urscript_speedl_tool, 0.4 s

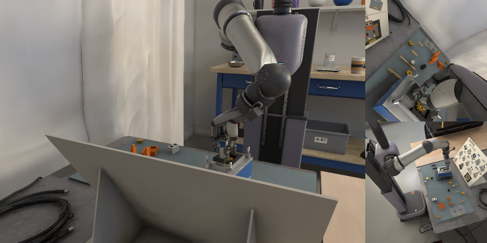R 99 261 584, 0 100 0, -81 0 59, 0, tips 13 31 104, 13 50 105, 6 37 56, -8 35 49. Base. Camera 1146, 0 31 95, 100 0 0

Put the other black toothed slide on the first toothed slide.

speedl(in_tool([0.002, 0.004, 0.000, 0.00, 0.00, 0.00]), a=5)
rq_move(255)
set_thumb([0.000, 0.000, 0.000])
set_index([0.000, 0.000, 0.000])
set_middle([0.000, 0.000, -0.003])
set_ring([0.000, 0.000, 0.000])
set_base([0.000, 0.000, 0.000])
